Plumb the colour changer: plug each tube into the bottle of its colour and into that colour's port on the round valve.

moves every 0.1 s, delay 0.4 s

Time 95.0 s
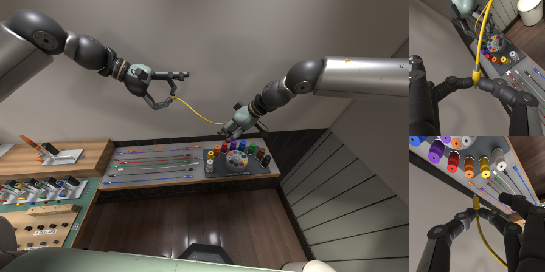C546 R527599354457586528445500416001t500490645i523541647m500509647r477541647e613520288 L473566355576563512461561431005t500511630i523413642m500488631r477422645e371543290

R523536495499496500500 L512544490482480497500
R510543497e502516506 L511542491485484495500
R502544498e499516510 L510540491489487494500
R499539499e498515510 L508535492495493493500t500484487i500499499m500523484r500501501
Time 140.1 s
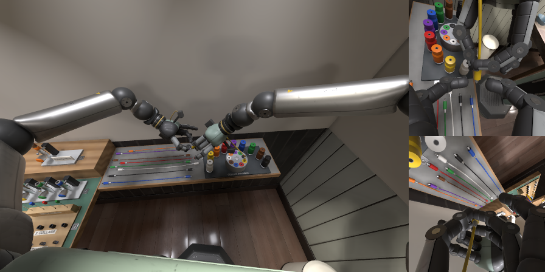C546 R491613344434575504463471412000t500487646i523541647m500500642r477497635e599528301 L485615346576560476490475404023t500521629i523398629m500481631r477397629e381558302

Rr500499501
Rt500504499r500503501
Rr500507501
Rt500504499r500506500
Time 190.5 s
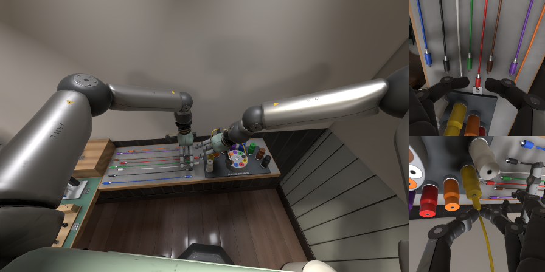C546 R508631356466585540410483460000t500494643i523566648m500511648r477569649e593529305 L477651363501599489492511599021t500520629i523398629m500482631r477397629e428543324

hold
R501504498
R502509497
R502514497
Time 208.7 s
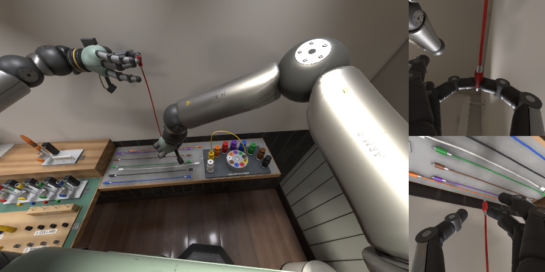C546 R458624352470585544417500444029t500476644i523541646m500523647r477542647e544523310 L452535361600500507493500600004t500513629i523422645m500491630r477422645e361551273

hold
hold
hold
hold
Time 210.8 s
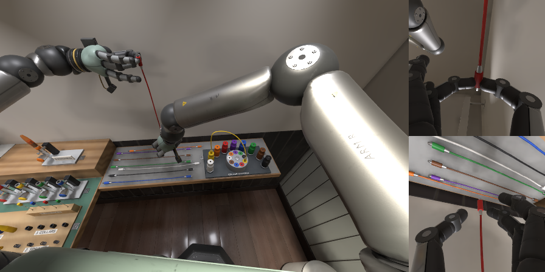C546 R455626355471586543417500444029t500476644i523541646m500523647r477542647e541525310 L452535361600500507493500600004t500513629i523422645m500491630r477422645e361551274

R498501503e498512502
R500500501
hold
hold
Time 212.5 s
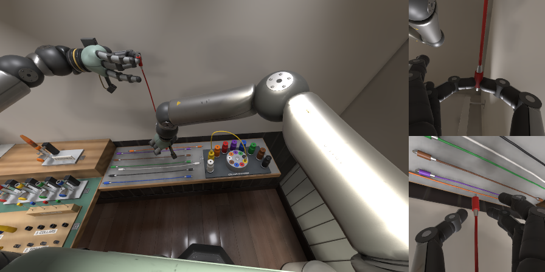C546 R450630361471587540417499444029t500476644i523541646m500523647r477542647e537536312 L452535361600500507493500600004t500513629i523422645m500491630r477422645e361551273

hold
hold
hold
hold
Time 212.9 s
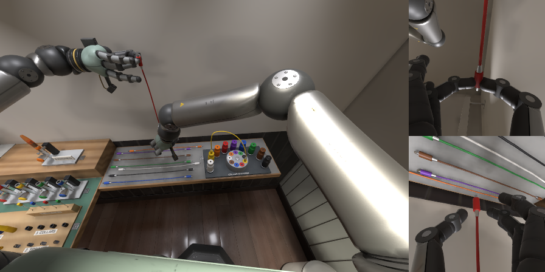C546 R451629359470585543417499444029t500476644i523541646m500523647r477542647e539536312 L452535361600500507493500600004t500513629i523422645m500491630r477422645e361551273

hold
R501499499t500514500m500490500
hold
Rm500490500
Rt500506500m500489498
hold
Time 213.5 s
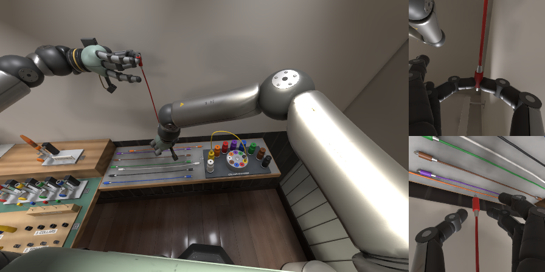C546 R451629359470585543417499444029t500476644i523541646m500523647r477542647e540536312 L452535361600500507493500600004t500513629i523422645m500491630r477422645e361551273

Rt500502500m500493498
Rt500503500m500491498
Rt500505500m500488497
Rt500507499m500487496
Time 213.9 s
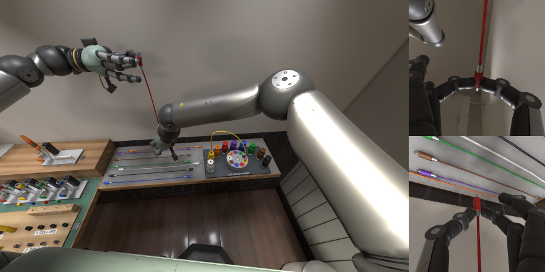C546 R451629360470585543417499444005t500489645i523541646m500512647r477542647e539536312 L452535361600500507493500600004t500513629i523422645m500491630r477422645e361551273

Rt500509497m500486494
Rt500511496m500486493
Rt500512494m500487494
hold
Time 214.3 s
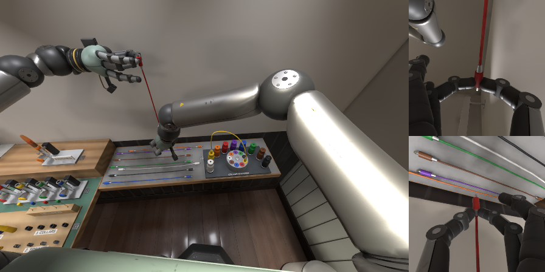C546 R451629359470585543417499444002t500488646i523541646m500508647r477542647e539536312 L452535361600500507493500600004t500513629i523422645m500491630r477422645e361551273

Rt500497500m500503500
Rt500484500m500508499
Rt500486499
Rt500485499m500508499
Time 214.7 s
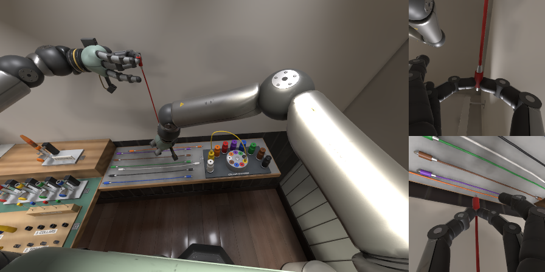C546 R451629359470585543417499444001t500489646i523541646m500507647r477542647e539536312 L452535361600500507493500600004t500513629i523422645m500491630r477422645e361551273

Rt500494499m500508500
Rt500501500m500505501
Rm500502501
Rt500504500
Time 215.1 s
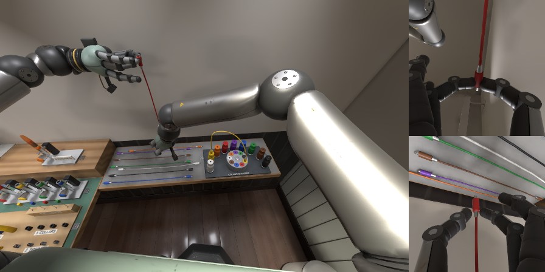C546 R451629359470585543417499444015t500480646i523541646m500513646r477542647e539536312 L452535361600500507493500600004t500513629i523422645m500491630r477422645e361551273

hold
hold
hold
hold
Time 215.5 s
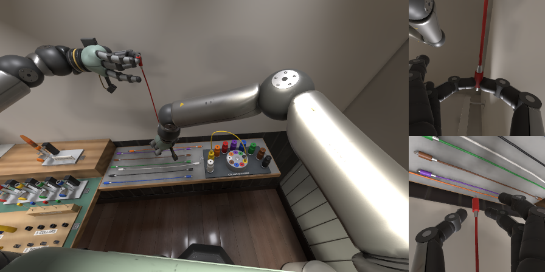C546 R451629359470585543417499444026t500476645i523541646m500520647r477542647e539536312 L452535361600500507493500600004t500513629i523422645m500491630r477422645e361551273

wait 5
R501499501499500499500
R501499502497500497500
R500499501
hold
hold
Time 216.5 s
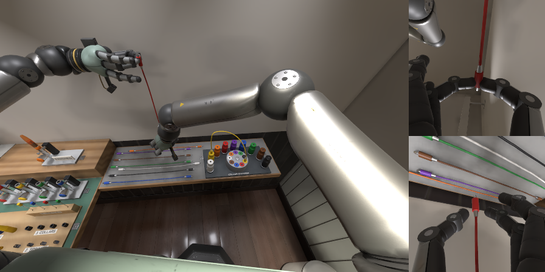C546 R451629360470585542417499444023t500478645i523541646m500520647r477542647e539536312 L452535361600500507493500600004t500513629i523422645m500491630r477422645e361551273

hold
hold
hold
Rt500512500m500489499
hold
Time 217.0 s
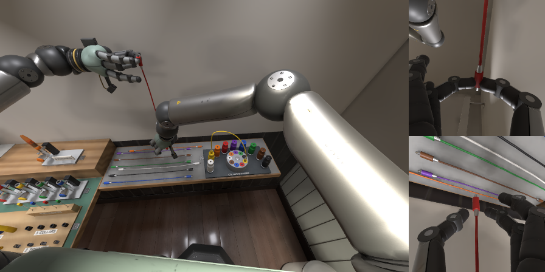C546 R451629360472587540417500444023t500478645i523541646m500520647r477542647e537536312 L452535361600500507493500600004t500513629i523422645m500491630r477422645e361551273

Rm500489499
Rm500493499
Rt500504499m500493498
Rt500506499m500490497
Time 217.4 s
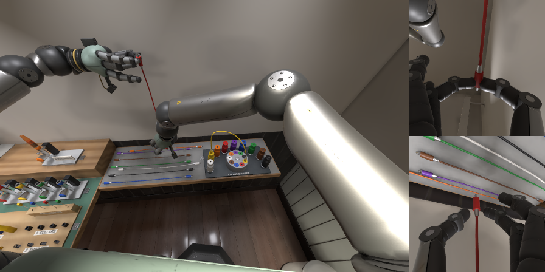C546 R451629360472587540417500444014t500483645i523541646m500515647r477542647e537536312 L452535361600500507493500600004t500513629i523422645m500491630r477422645e361551273

Rt500508498m500487495
Rt500510497m500485494
Rt500511496m500484492
Rt500512495
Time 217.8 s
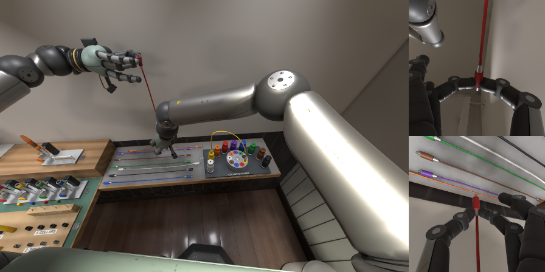C546 R451629360472587540417500444004t500488646i523541646m500509647r477542647e537536312 L452535361600500507493500600004t500513629i523422645m500491630r477422645e361551273

hold
hold
hold
hold
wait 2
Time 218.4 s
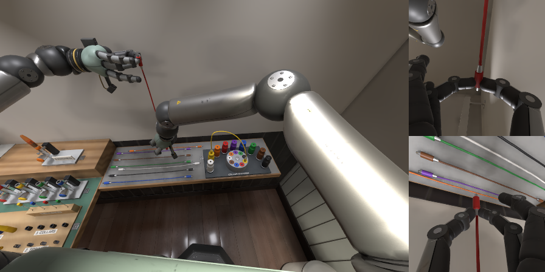C546 R451629360472587540417500444001t500489646i523541646m500509647r477542647e537536312 L452535361600500507493500600004t500513629i523422645m500491630r477422645e361551273

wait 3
R509491498500498500500 L504498497492499503500
R518482496500495500500 L506498496483499505500
R528471496500493501500 L509498495477498506500
R534466494500491501500 L510498495474497507500
R537462494500490500500e542473495 L511498494470495508500
R537463494500489500500e543474491 L511498493466493509500
R540465494500488500500e547478489 L510498492463491510500
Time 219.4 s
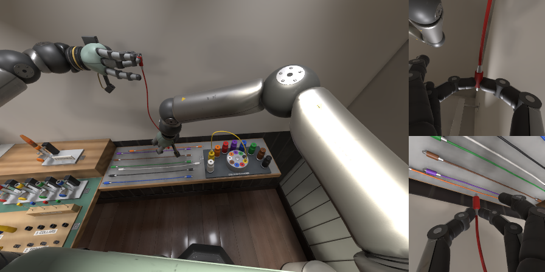C546 R455626360471587539419500441001t500490646i523541646m500509647r477542647e543533312 L453535360600504508492512599004t500513629i523422645m500491630r477422645e362550274

R542469493499487500500e549483487 L511498493462489510500
R546474493499485500500e550487485 L513504493461487510500
R549480493500483500500e550492483 L515512493460484510500
R551485492500481501500e550497480 L515520493459481510500
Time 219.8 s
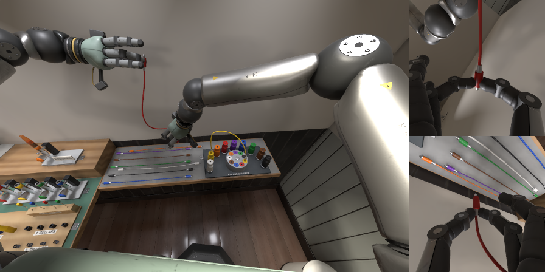C546 R469610358465587535429500430001t500490646i523541646m500509647r477542647e562521310 L457535359598519509482553583004t500513629i523422645m500491630r477422645e362546276

R552491491500480501500e546501480 L515526493459479510500e509493512
R552495492500480500500e541503480 L514531492460477509500e507496511
R552498492500479500500e534503481 L514535492462475507500e506501510
R552499491500478500500e529502481 L514541492464474506500e505507509
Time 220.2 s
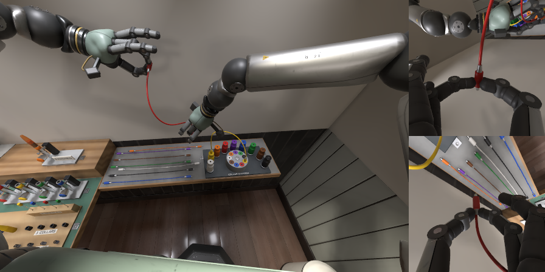C546 R489599355458587526446500416001t500490646i523541646m500509647r477542647e584515303 L461538356591539510460585534004t500513629i523422645m500491630r477422645e366541282

R552499492500479500500e523500483 L515542492466474505500e506508509
R552500492500479500500e517498485 L515544492468473505500
R551502492500480500500 L514545493471473504500
R548509493500481500500e510508495 L514546493474474504500
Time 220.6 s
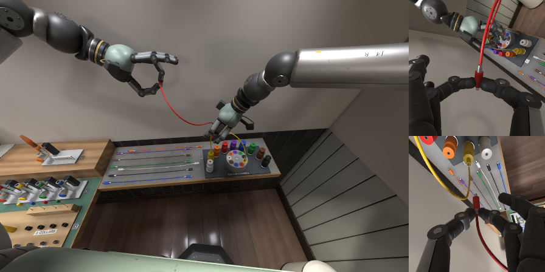C546 R511597352452587513475500403001t500490646i523541646m500509647r477542647e603515293 L467552354582557510449579466004t500513629i523422645m500491630r477422645e368539286

R541519494500483500500e508518503 L513546493476475503500
R528533495500488500500e504521508 L513546493478477500500
R514543497500494500500e500522511 L512545494482479497500
R504546498e500529513 L510542493486483496500
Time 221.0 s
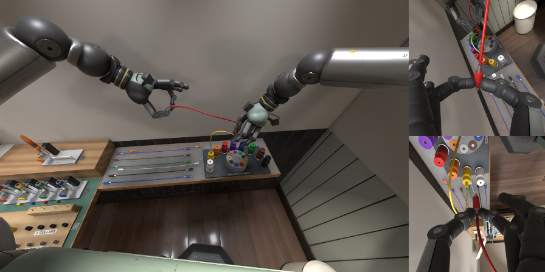C546 R531597349450586499502500400001t500490646i523541646m500509647r477542647e612515286 L472569351574567511465551422004t500513629i523422645m500491630r477422645e370544289

R500543498500499499500e500530513 L508539493489487495500
R500539498e499525511 L508536494494493494500
R500532499e497517509 L508532495499498493500
R500525498e496511507 L506528496502500493500
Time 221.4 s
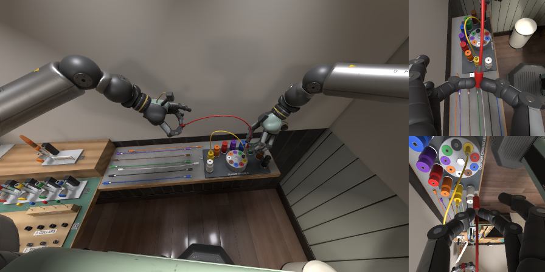C546 R546608346450586488523500403001t500490646i523541646m500509647r477542647e615523287 L478590348568572511497518402004t500513629i523422645m500491630r477422645e371551292

R499518499 L504521496502500493500
R500511499 L502512497501500495500
hold
hold
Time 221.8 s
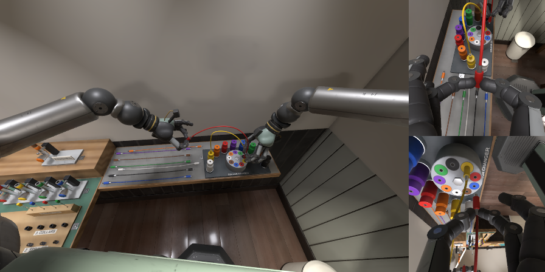C546 R547628346451586487525499403001t500490646i523541646m500509647r477542647e615534291 L482609346573568513513504401004t500513629i523422645m500491630r477422645e370559290

L501499498
hold
hold
R499499499
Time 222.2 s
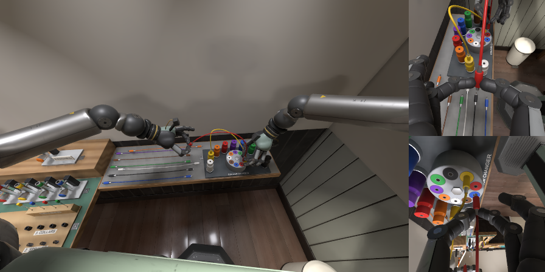C546 R547633346451586487525499403001t500490646i523541646m500509647r477542647e615536292 L483614345577562514514505401004t500513629i523422645m500491630r477422645e369563287

hold
hold
hold
hold
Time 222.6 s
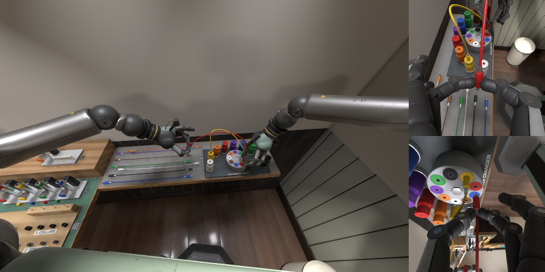C546 R547633346451586487524500403001t500490646i523541646m500509647r477542647e615536292 L484614345577562514514505401004t500513629i523422645m500491630r477422645e369563287

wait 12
R499505498500500502500
R499510498499500503500
R500511498499500502500
R500509499500500501500
R500507499
R500504498
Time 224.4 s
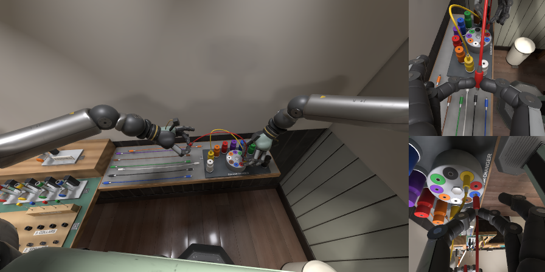C546 R546633346451586487525500403001t500490646i523541646m500509647r477542647e615537293 L484614345577562514514505401004t500513629i523422645m500491630r477422645e369563287

R501503498
R501503499
R501504499
hold
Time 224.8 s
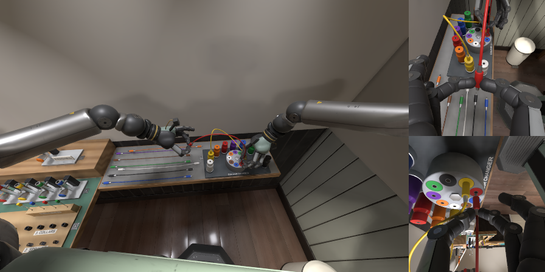C546 R546638346449585487525500403001t500490646i523541646m500509647r477542647e615540293 L484614345577562514514505401004t500513629i523422645m500491630r477422645e369563287

R501504498
Rt500501499m500495498
Rt500501498m500493497
Rt500502498m500490496
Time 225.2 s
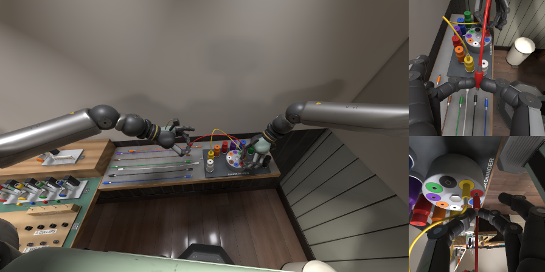C546 R546639346449585487525500403001t500490646i523541646m500509646r477542647e615540294 L484614345577562514514505401004t500513629i523422645m500491630r477422645e369563288

Rt500504497m500488495
Rt500507497m500487495
Rt500509497m500486494
hold
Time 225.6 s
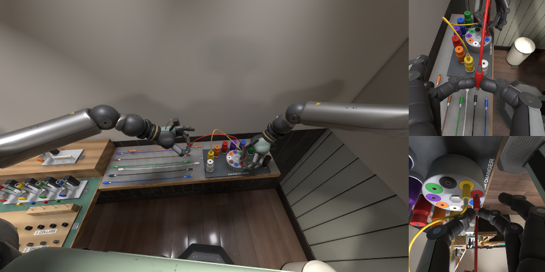C546 R546639347449585487525500403002t500489645i523541646m500509646r477542647e615541294 L484615345577562514514505401004t500513629i523422645m500491630r477422645e369563288

hold
hold
hold
hold
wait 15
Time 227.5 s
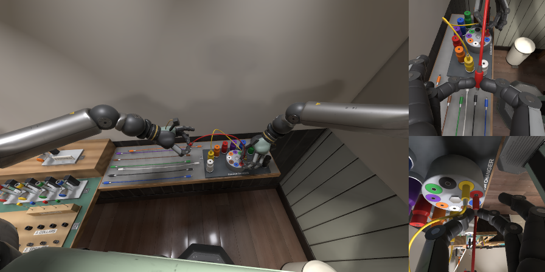C546 R546639346449585487525500403002t500488645i523541646m500507645r477542647e615541294 L484614345577562514514505401004t500513629i523422645m500491630r477422645e369563288

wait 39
R500500499
R500498499
hold
hold
hold
hold
R500499499t500501499i500521501m500500501r500520501
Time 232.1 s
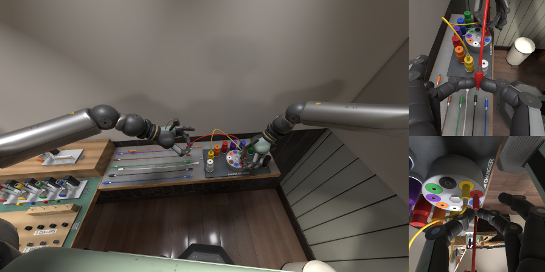C546 R546639346449585487525499403002t500488645i523541646m500508646r477542647e615540294 L484614345577562514514505401004t500513629i523422645m500491630r477422645e369563288

Rt500507497i500559485m500491496r500558485
Rt500511495i500548490m500485493r500547489
Ri500523493r500523493
Ri500496502r500497502
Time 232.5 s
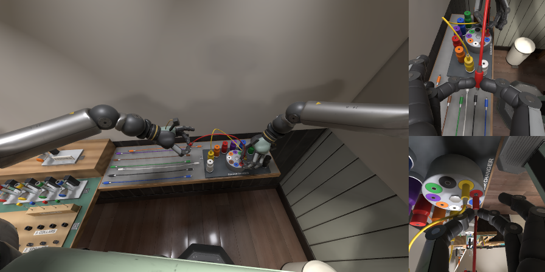C546 R546639346449585487524499403002t500488645i523541646m500508646r477542647e615540294 L484614345577562514514505401004t500513629i523422645m500491630r477422645e369563287

Rt500510496i500494503r500494504
Ri500494504r500493504
Ri500494503r500493503
hold
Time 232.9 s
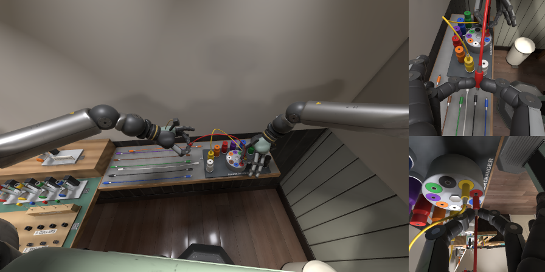C546 R546639346449585487524499403002t500489645i523591638m500508646r477589638e615540294 L484614345577562514514505401004t500513629i523422645m500491630r477422645e369563287

hold
Ri500498501r500498501
hold
hold
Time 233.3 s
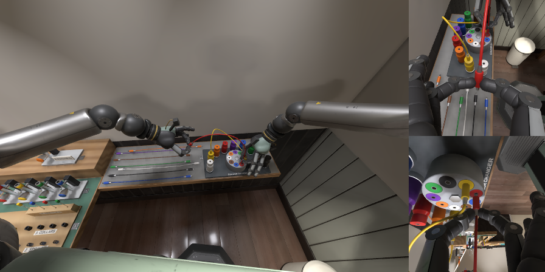C546 R546639346449585487524499403001t500489645i523583643m500508646r477582643e615540294 L484614345577562514514505401004t500513629i523422645m500491630r477422645e369563287

hold
Ri500495501r500495502
Ri500496501r500494502
Ri500486505r500486505
Ri500486504r500486504
Ri500487504r500488503
Ri500492502r500492502
Ri500494501r500493501
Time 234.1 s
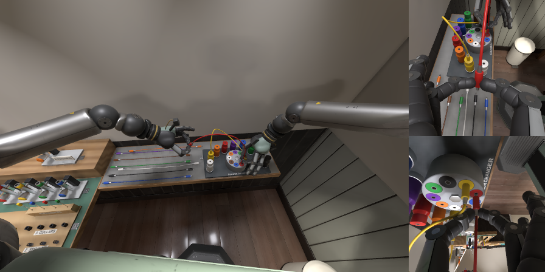C546 R546639346449585487524499403001t500489645i523575646m500508646r477575646e615540294 L484614345577562514514505401004t500513629i523422645m500491630r477422645e369563287

hold
hold
hold
Rt500502500i500505497m500498499r500505497
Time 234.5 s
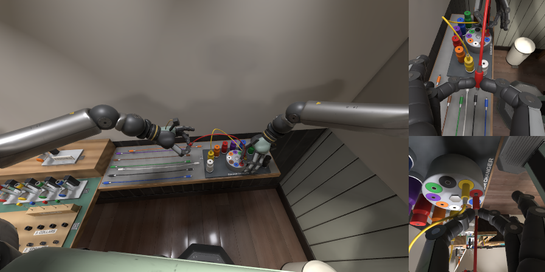C546 R546639346449585487524499403001t500489645i523561650m500508646r477560650e615540294 L484614345577562514514505401004t500513629i523422645m500491630r477422645e369563287

Rt500503501i500499499m500496499r500499499
Rt500505501i500497499m500494498r500498499
Rt500507500i500494500m500491497r500494500
Rt500508498i500494500m500488495r500495500
Rt500509496i500495500r500495500
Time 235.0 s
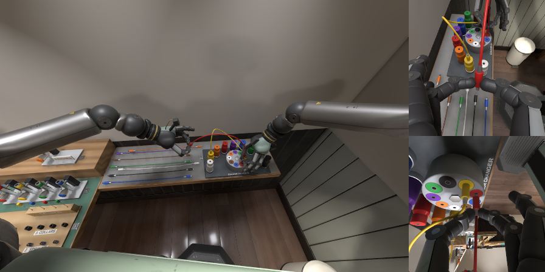C546 R546639346449585487524499403002t500489645i523557650m500508646r477556650e615540294 L484614345577562514514505401004t500513629i523422645m500491630r477422645e369563287

Rt500509494i500495499r500495499
hold
hold
hold
